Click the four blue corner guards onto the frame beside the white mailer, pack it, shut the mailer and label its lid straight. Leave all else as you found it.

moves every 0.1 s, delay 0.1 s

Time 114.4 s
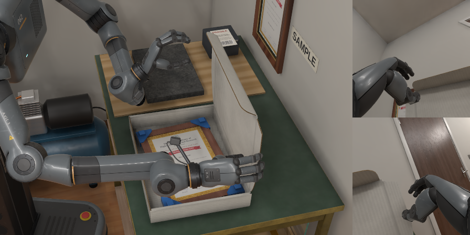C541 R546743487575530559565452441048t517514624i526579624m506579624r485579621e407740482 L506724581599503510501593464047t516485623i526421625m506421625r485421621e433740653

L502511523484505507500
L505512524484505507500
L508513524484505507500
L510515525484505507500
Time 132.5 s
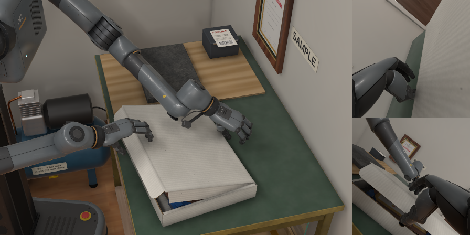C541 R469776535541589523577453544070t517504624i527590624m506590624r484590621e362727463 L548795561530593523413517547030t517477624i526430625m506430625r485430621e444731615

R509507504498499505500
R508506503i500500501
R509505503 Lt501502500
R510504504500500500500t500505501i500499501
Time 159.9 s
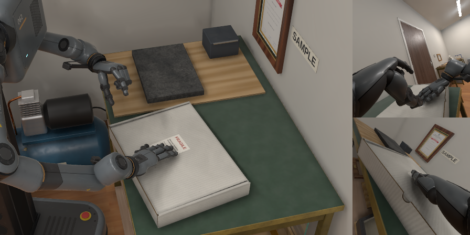C541 R475803528517597519566475571027t558603574i533641598m506652602r478643598e393715456 L457756568537561430434571527046t517497624i527412625m506457575r487460567e347744651

R487508498498505501500i500502496
Ri500501496r500500501
R498505499499501502500i500501497
R501503500i500499499r500500501
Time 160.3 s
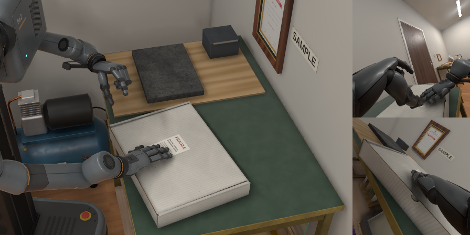C541 R472804528518597519569474567029t558603574i533643595m506654600r478644597e388718457 L457756568537561430434571527046t517497624i527412625m506457575r487460567e347744651

R506501502498500502500r500500499
R515500506i500499502m500492508r500498501
R523502510i500498503m500493507r500499500
R528503512i500499502
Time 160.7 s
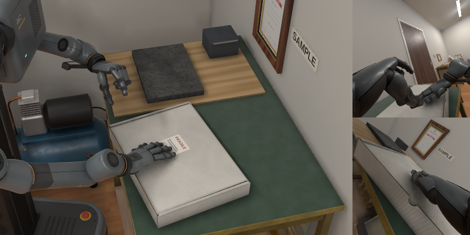C541 R477803531519596518569474568027t558603574i533642596m506651603r478642600e394719458 L456756567537561430435571527046t517497624i527412625m506457575r487460567e347744651

R528503512i500501500m500494506r500503496
R527503512i500501499
R525504511r500503495
R518506508m500495506r500503495
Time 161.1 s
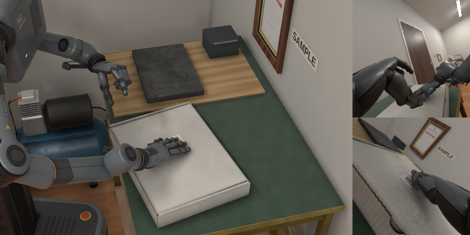C541 R489803536519596518569474568027t558603574i533642596m506651603r478642600e405720462 L456756567537561430434571527046t517497624i527412625m506457575r487460567e347744651

R511506505m500495505r500503495
R505501502m500496505r500503495
R502494501r500503494
R502484499m500497504r500502496
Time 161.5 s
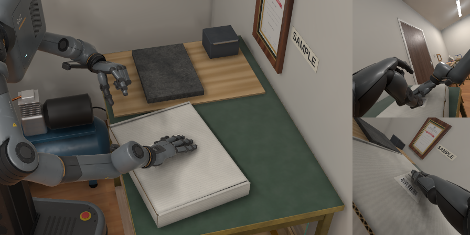C541 R491802537518597518569474568026t558603574i533642596m506650605r478643599e408719463 L457756567537561430434571527046t517497624i527412625m506457575r487460567e347744651

R503473496m500497503r500501499
R503466486m500503497
R502464476m500504495r500500499
R503463468m500504495r500501498
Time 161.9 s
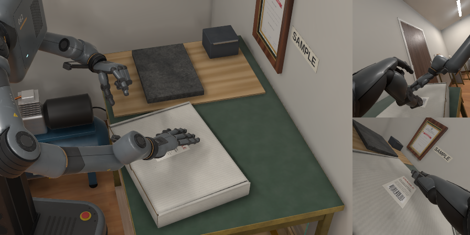C541 R493788531517597517569476568027t558603574i533642596m506651605r478643598e410704457 L457757568537561430434571527046t517497624i527412625m506457575r487460567e347744651

R505463463m500502497
R506463462r500501499
R505465464
R504471471
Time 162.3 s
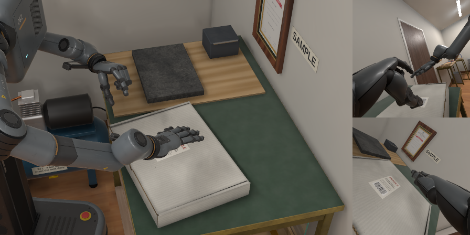C541 R495772515517597517570476568028t558603574i533642596m506653602r478644597e407684453 L457757567537561430434571527046t517497624i527412625m506457575r487460567e347744651

R503479479
R502490489
hold
hold
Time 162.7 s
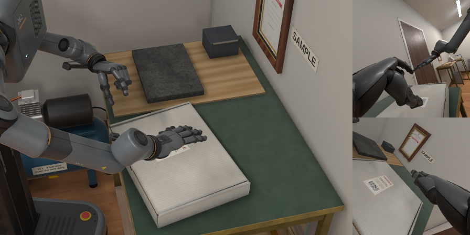C541 R496767509517597517570476568028t558603574i533642596m506653602r478644597e406678453 L457757567537561430434571527046t517497624i527412625m506457575r487460567e347744651

R500500501
L500500500
hold
R498503502500499499500
R494508507500498499500
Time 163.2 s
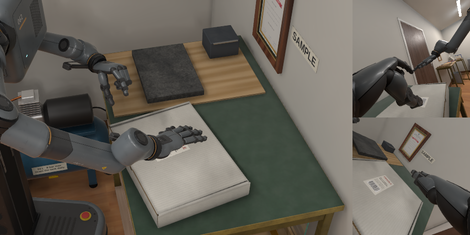C541 R496767509517597517570476568028t558603574i533642596m506653602r478644597e406678453 L457757567537561430434571527046t517497624i527412625m506457575r487460567e347744651

R487516513501497499500
R480525520501497498500
R473531523501497498500
R469532523
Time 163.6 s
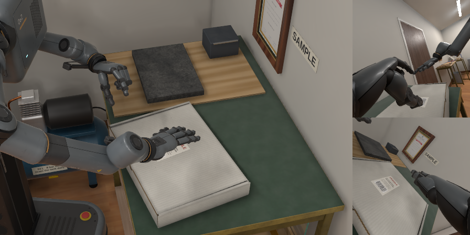C541 R489775516518597519566474571028t558603574i533642596m506653602r478644597e401689452 L457757567537561430434570527046t517497624i527412625m506457575r487460567e347744651

R466532521
R463533518
R465532514500501501500
R469530510499502502500
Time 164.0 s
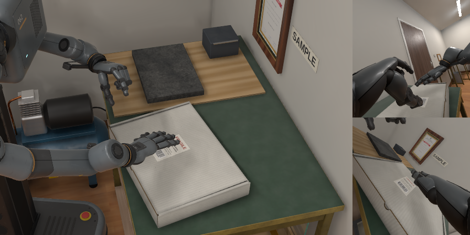C541 R474789525519596519565473571028t558603574i533642596m506653602r478644597e390706452 L457757567537561430434571527046t517497624i527412625m506457575r487460567e347744651

R478527505
R488525502499501501500
R495521501
R500517500
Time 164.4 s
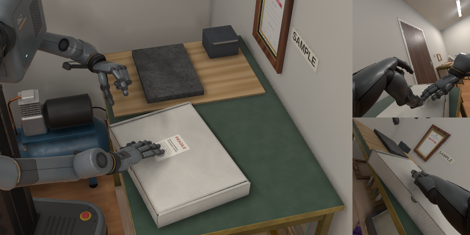C541 R466801527517597517567476570028t558603574i533642596m506653602r478644597e384715455 L457757567537561430434571527046t517497624i527412625m506457575r487460567e347744651

R503513501
R506509502i500499501
R509508502i500499502
R513506503i500499502r500499501
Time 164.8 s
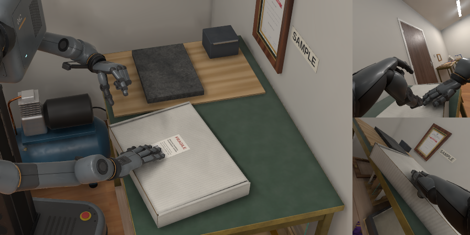C541 R467804528519596519566473570030t558603574i533644595m506655598r478645596e385719457 L456756567537561430435571527046t517497624i527412625m506457575r487460567e347744651

R513504502m500497504
R511502502i500498503m500496505r500498502
R510500503i500497503
R511498504i500497504m500495506r500498503
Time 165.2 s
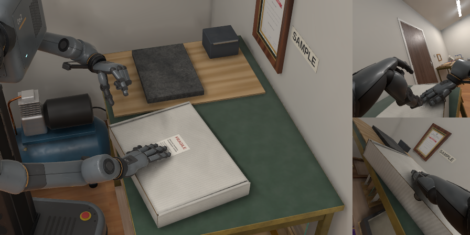C541 R472804529519596519566473570030t558603574i534644595m506655599r478645596e389719457 L457757567537561430434571527046t517497624i527412625m506457575r487460567e347744651

R515499507m500495506r500498502
R521500511r500499501
R524501513i500496504m500496505r500500499
R525502514i500499501r500501499
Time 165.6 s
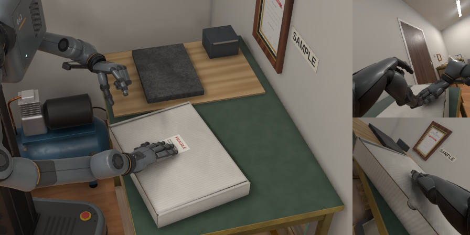C541 R479803533519596519566474570028t558603574i533642598m506653601r478643598e398719459 L457756567537561430434571527046t517497624i527412625m506457575r487460567e347744651

R524502513i500497503
R522503511i500499500
R517504508m500496504
R511504505i500500499
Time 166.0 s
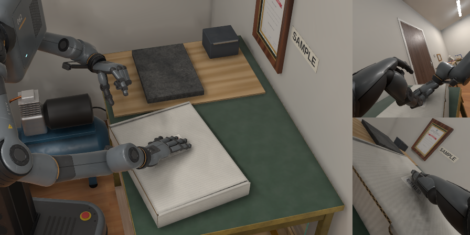C541 R489803538519596519566473570027t558603574i533641598m506653602r478644597e407720463 L457756567537561430434571527046t517497624i527412625m506457575r487460567e347744651

R506500503m500496503
R503492501i500501499m500497503
R502482497m500498502
R502473494m500501500
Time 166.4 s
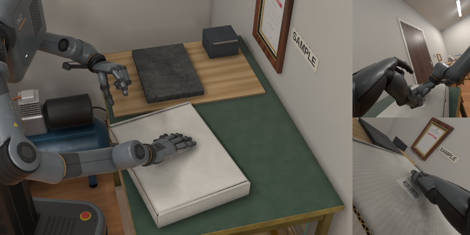C541 R491801539518597518567475570026t558603574i533642597m506650604r478644597e409717462 L457757567537561430434571527046t517497624i527412625m506457575r487460567e347744651

R502467486m500503497
R503464476
R505463468
R506464464
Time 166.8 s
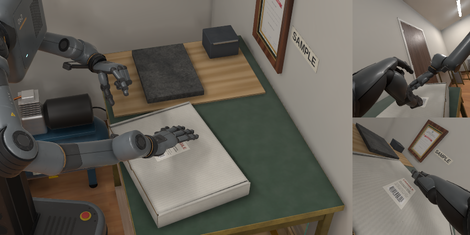C541 R493786531518597517567475570028t558603574i533642596m506652602r478644597e409699456 L457756567537561430434571527046t517497624i527412625m506457575r487460567e347744651

R506465464
R505466466
R505471471e496463498
R503479480e497476500
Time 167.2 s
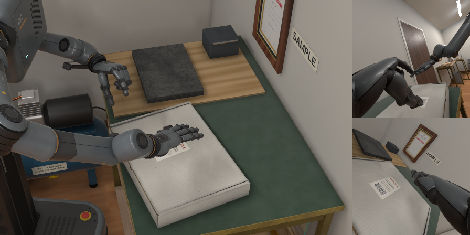C541 R495771515518597517567475570028t558603574i533642596m506653602r478644597e408680454 L457757567537561430434571527046t517497624i527412625m506457575r487460567e347744651

R502489488
hold
hold
hold
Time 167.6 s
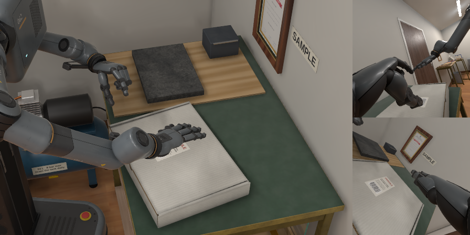C541 R496767511517597518567476570028t558603574i533642596m506653602r478644597e408676454 L457757567537561430434571527046t517497624i527412625m506457575r487460567e347744651

hold
hold
hold
R500500500
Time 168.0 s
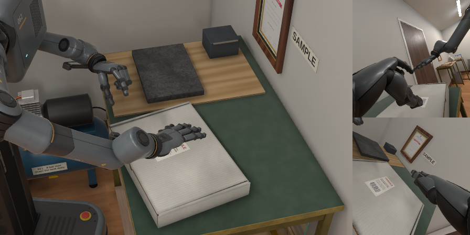C541 R496767511517597517567476570028t558603574i533642596m506653602r478644597e408676454 L457757567537561430434571527046t517497624i527412625m506457575r487460567e347744651

hold
hold
hold
hold
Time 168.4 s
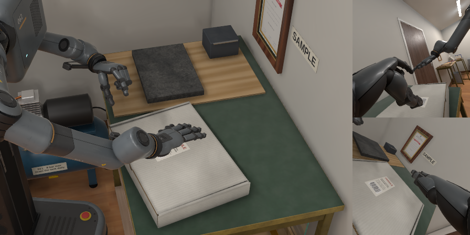C541 R496767511517597517567476570028t558603574i533642596m506653602r478644597e408676454 L457757567537561430434571527046t517497624i527412625m506457575r487460567e347744651

done
